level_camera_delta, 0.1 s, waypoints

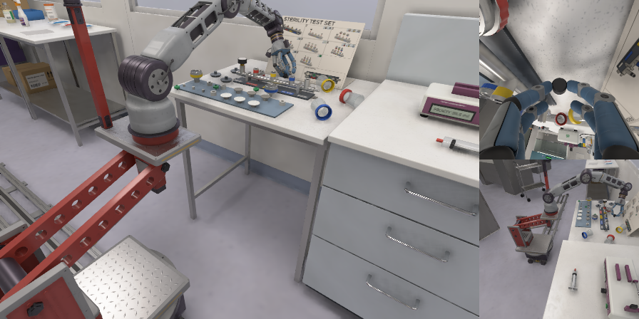R 224 399 1359, 28 81 -52, 74 17 65, 19, tips 19 -17 146, 18 19 148, -18 27 147, -18 -27 146. Base. Camera 1316, 0 55 83, 100 0 0

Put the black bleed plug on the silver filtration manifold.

R523466447517516544486t500506498i500493498m500500500r500500500 B500500500
